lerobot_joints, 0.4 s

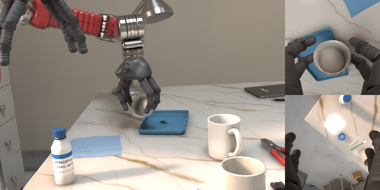R joints 111 -2 -89 63 104 -97 -24, 537 86 308, 0 0 -100, 0 100 0, 126, tips 18 -74 147, 18 74 147, -18 74 147, -18 -74 147. L joints -5 75 6 123 -108 97 -133, 349 460 86, -2 7 -100, -96 -28 0, 58, tips 18 37 146, 18 -37 146, -18 -39 147, -18 39 147. Torso joints 392. Camera 1124 -183 372, -74 63 -24, 66 75 -6
{"right_j1.pos": 110.7, "right_j2.pos": -2.3, "right_j3.pos": -89.1, "right_j4.pos": 63.1, "right_j5.pos": 104.2, "right_j6.pos": -97.4, "right_j7.pos": -23.6, "right_grip.pos": 100, "right_thumb_x.pos": 18.4, "right_thumb_y.pos": -73.8, "right_thumb_z.pos": 146.7, "right_index_x.pos": 18.4, "right_index_y.pos": 73.6, "right_index_z.pos": 146.7, "right_middle_x.pos": -18.4, "right_middle_y.pos": 73.6, "right_middle_z.pos": 146.7, "right_ring_x.pos": -18.4, "right_ring_y.pos": -73.6, "right_ring_z.pos": 146.7, "left_j1.pos": -5.2, "left_j2.pos": 75.0, "left_j3.pos": 5.5, "left_j4.pos": 123.3, "left_j5.pos": -107.9, "left_j6.pos": 97.0, "left_j7.pos": -133.2, "left_grip.pos": 46, "left_thumb_x.pos": 18.4, "left_thumb_y.pos": 36.9, "left_thumb_z.pos": 146.2, "left_index_x.pos": 18.4, "left_index_y.pos": -36.6, "left_index_z.pos": 146.5, "left_middle_x.pos": -18.4, "left_middle_y.pos": -38.9, "left_middle_z.pos": 146.7, "left_ring_x.pos": -18.4, "left_ring_y.pos": 39.0, "left_ring_z.pos": 146.6, "t1.pos": 391.6}

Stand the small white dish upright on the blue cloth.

{"right_j1.pos": 110.7, "right_j2.pos": -2.3, "right_j3.pos": -89.1, "right_j4.pos": 63.1, "right_j5.pos": 104.2, "right_j6.pos": -97.4, "right_j7.pos": -23.6, "right_grip.pos": 100, "right_thumb_x.pos": 18.4, "right_thumb_y.pos": -73.8, "right_thumb_z.pos": 146.7, "right_index_x.pos": 18.4, "right_index_y.pos": 73.6, "right_index_z.pos": 146.7, "right_middle_x.pos": -18.4, "right_middle_y.pos": 73.6, "right_middle_z.pos": 146.7, "right_ring_x.pos": -18.4, "right_ring_y.pos": -73.6, "right_ring_z.pos": 146.7, "left_j1.pos": -12.7, "left_j2.pos": 64.8, "left_j3.pos": 18.5, "left_j4.pos": 127.2, "left_j5.pos": -101.6, "left_j6.pos": 94.3, "left_j7.pos": -130.0, "left_grip.pos": 46, "left_thumb_x.pos": 18.4, "left_thumb_y.pos": 37.1, "left_thumb_z.pos": 146.2, "left_index_x.pos": 18.4, "left_index_y.pos": -37.0, "left_index_z.pos": 146.5, "left_middle_x.pos": -18.4, "left_middle_y.pos": -2.9, "left_middle_z.pos": 136.7, "left_ring_x.pos": -18.4, "left_ring_y.pos": 2.0, "left_ring_z.pos": 135.6, "t1.pos": 391.6}
